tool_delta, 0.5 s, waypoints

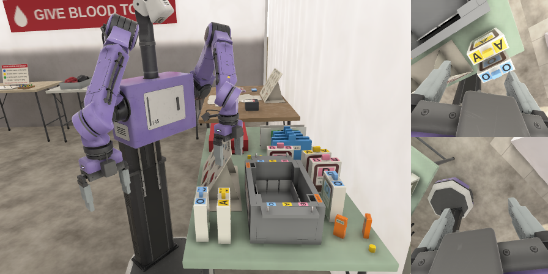R -279 401 636, 0 100 0, -69 0 -72, 94. L 61 409 871, 0 100 0, -69 0 -72, 94. Base. Camera 724, -2 36 93, 100 5 0

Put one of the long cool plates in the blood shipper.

R500500500 L491428508500500491435 B500500500
